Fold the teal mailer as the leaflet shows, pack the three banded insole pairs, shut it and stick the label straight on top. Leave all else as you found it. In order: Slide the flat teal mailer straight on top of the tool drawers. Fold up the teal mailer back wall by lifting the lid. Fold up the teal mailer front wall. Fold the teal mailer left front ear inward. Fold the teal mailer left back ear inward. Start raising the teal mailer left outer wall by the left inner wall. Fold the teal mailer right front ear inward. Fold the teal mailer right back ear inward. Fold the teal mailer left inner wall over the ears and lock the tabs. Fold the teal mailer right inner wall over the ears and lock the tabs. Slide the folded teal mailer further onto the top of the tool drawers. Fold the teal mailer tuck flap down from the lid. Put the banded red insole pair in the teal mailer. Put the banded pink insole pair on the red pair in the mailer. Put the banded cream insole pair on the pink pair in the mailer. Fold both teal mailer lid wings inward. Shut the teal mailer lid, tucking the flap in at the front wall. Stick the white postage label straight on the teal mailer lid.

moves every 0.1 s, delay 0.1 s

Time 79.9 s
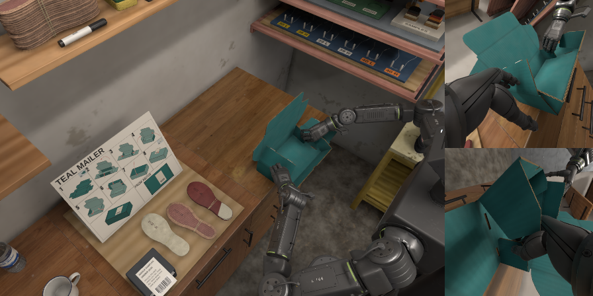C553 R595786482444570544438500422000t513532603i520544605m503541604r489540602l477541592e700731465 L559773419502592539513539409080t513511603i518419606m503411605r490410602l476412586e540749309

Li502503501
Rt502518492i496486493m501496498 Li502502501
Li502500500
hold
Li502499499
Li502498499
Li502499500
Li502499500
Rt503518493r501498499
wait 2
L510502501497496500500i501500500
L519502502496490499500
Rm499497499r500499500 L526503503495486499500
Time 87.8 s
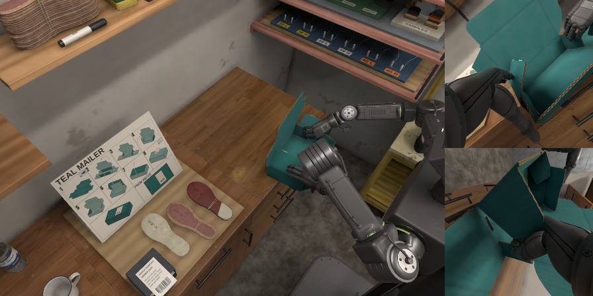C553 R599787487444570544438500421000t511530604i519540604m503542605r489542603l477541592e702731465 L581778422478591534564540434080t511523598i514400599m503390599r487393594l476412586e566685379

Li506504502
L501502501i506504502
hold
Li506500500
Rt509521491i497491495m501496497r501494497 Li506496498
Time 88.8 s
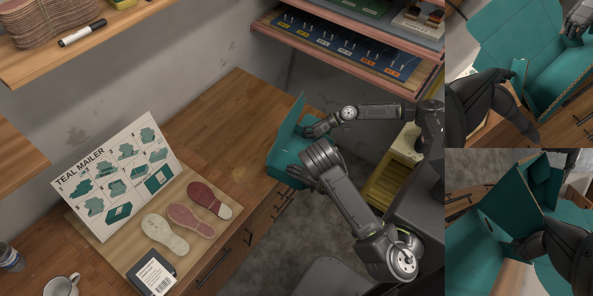C553 R599787488444570544438500422000t512530604i519540604m504542604r488541602l477541592e702731465 L580778422479592533564538433080t511523597i522395596m503390599r487393594l476412586e567684379

R498505497 L483499502496503496500i495505503e470502477
L482500503i494506503e471508479
R499505497 L483501505499499499500i496506503e475513483
R499504498 L486502506500498500500i500504502e481514488
R499505497 L489504505501497501500i505499500e487515493
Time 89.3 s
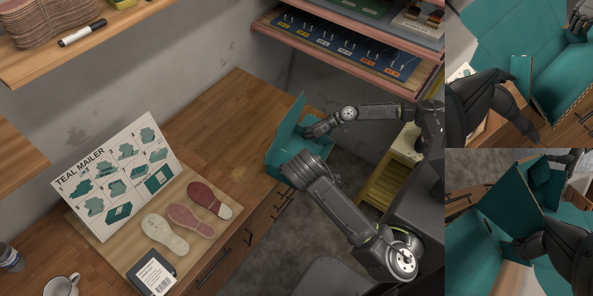C553 R598787487444570544438500422000t512531604i519541604m504541604r489541602l477541592e702731465 L573778424483594529563533430080t511523597i515404601m503390599r487393594l476412586e555686371

L492505504503498503500i506493497e491517497
R499505497 L495505503504498504500i506493496e495517501
L498503502504499503500i507493495e498513502
Rt508521491i497489494m500497499 Li507493496
hold
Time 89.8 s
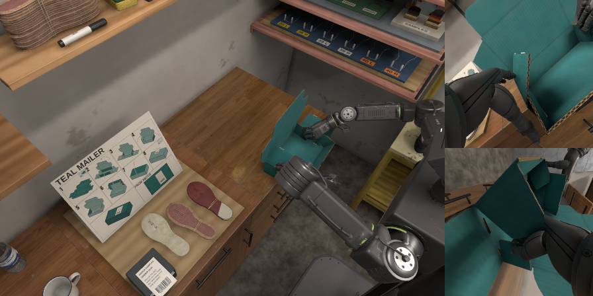C553 R597787486444570544438500422000t513531604i519541604m504541604r489539601l477541592e702731465 L570779426478592533564539434080t511523597i521399598m503390599r487393594l476412586e551692370

Li503497498
Li499503502
R501504499 L498499497499502500500i495503502
R501504500 L491497491499507499500i493503502e483497480
R502504501 L482496482498513499500i494504502e470497462
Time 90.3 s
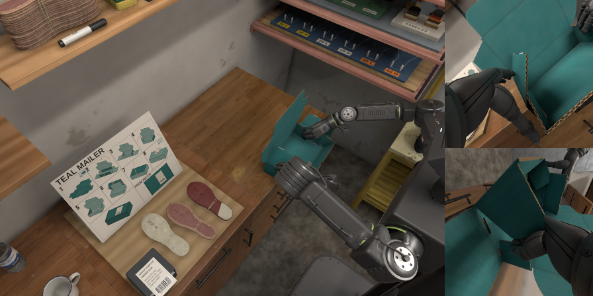C553 R598787487444570544438500422000t514531604i519541604m504541604r489539601l477541592e702731465 L570779425479592533563539433080t511523597i520395596m503390599r487393594l476412586e551693369

R502504501 L473496472499517499500i496504502e458500441
R502504501 L469497463499519500500i501501500e456505426
R502504502 L470499457500520500500i504497498e459511414
R503504503 L476501456500520500500i504496498e467514410
R503504504 L485502459500520500500e478514417
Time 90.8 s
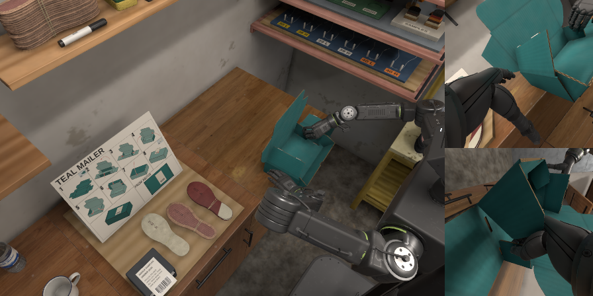C553 R598787487444571544438500421000t514531604i519541604m504541604r489540602l477541592e702731465 L559778413488593536544537418080t511524597i518397597m503390599r487393594l476412586e535693346

L494501466500517500500i501498499e488512433
R502504503 L499500479500511500500
Rr502495497
Li500499499
hold
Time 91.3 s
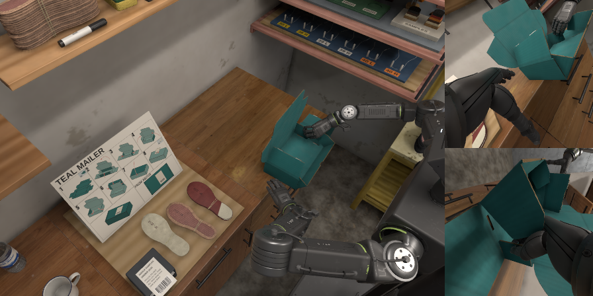C553 R599787488444571544438500421000t514531604i519541603m504541604r489541602l477541592e702731465 L556778402495592538528538412080t511524597i520394596m503390599r487393594l476412586e529697320

Ri498491496r501496498
R500504500
hold
Ri497490495 L500500500
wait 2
Le499507494
Le498522481
Le498536469
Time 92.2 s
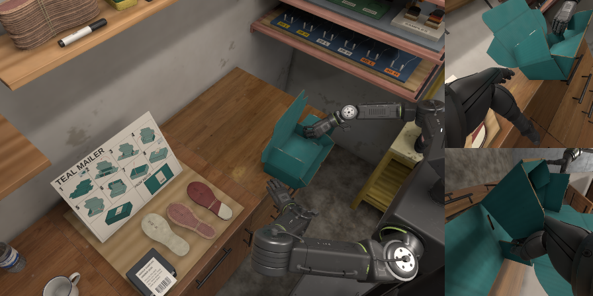C553 R599787488444571544438500421000t514531604i520541604m504541605r490541602l477541592e702731465 L556778402495593538528537412080t511524597i520393595m503390599r487393594l476412586e529698320

Re498503500 Le500546462
Le503547462
Le507548466
L500500500e509545470
L500500500501500500500e512544474
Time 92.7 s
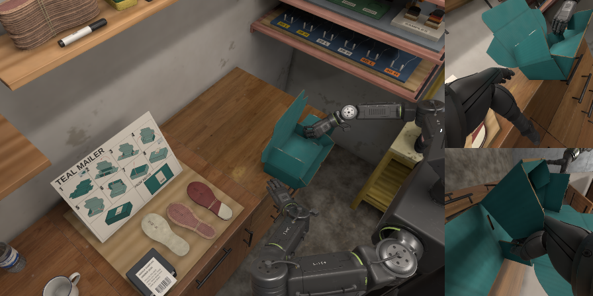C553 R599787488444571544438500421000t514531604i520540604m504541605r490541602l477541592e702731465 L556778402495593537528537411080t511524597i520393595m503390599r487393594l476412586e529715306

Le514542478
Le515540480
Le517540483
L500500500e519540485
Le522541487
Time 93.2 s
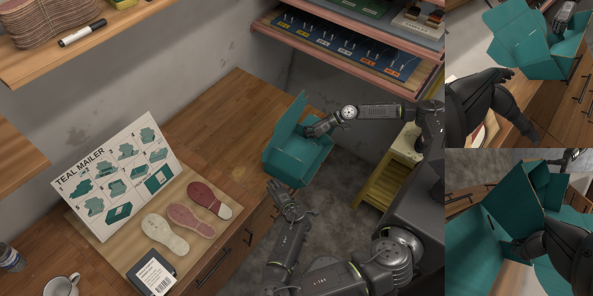C553 R599787488444571544438500421000t514531604i520540604m504541605r490541602l477541592e702731465 L556778402495593537528537412080t511524597i520393595m503390599r487393594l476412586e535733297

Le525542489
Le528543491
Le532545493
Le536546497
Le539545500
